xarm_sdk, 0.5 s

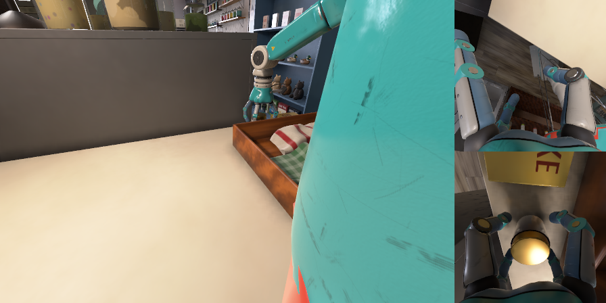R 342 -691 38, 0 0 -100, -9 100 0, 78, tips 0 -45 123, 46 0 123, 0 46 123, -45 0 123. L 350 201 228, 0 -1 -100, 59 -81 1, 58, tips 0 35 123, 97 0 108, 0 -36 123, -96 0 108. Base. Head -59 31. Camera 122 -77 294, 43 -73 -52, -86 -51 0
right.set_servo_cartesian([342.1, -690.7, 37.9, -179.9, -0.1, -174.6])
right.set_gripper_position(523)
right.move_thumb(0.0, -45.3, 123.4)
right.move_index(45.8, 0.0, 123.0)
right.move_middle(0.0, 45.7, 123.3)
right.move_ring(-45.4, 0.0, 123.2)
left.set_servo_cartesian([350.2, 201.4, 227.6, 179.7, 0.5, 36.0])
left.set_gripper_position(393)
left.move_thumb(0.0, 35.5, 122.7)
left.move_index(96.5, 0.0, 108.3)
left.move_middle(0.0, -36.2, 123.0)
left.move_ring(-96.5, 0.0, 108.3)
base.move(0.0, 0.0, 0.0)
head.move(-59.5, 31.5)

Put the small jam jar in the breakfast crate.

right.set_servo_cartesian([342.1, -690.7, 38.1, -179.9, -0.1, -174.6])
right.set_gripper_position(416)
right.move_thumb(0.0, -36.4, 123.5)
right.move_index(37.0, 0.0, 123.0)
right.move_middle(0.0, 37.1, 123.3)
right.move_ring(-36.6, 0.0, 123.2)
left.set_servo_cartesian([350.0, 201.5, 227.7, 179.7, 0.5, 36.0])
left.move_thumb(0.0, 35.2, 123.2)
left.move_index(95.7, 0.0, 108.7)
left.move_middle(0.0, -35.9, 123.0)
left.move_ring(-95.6, 0.0, 108.8)
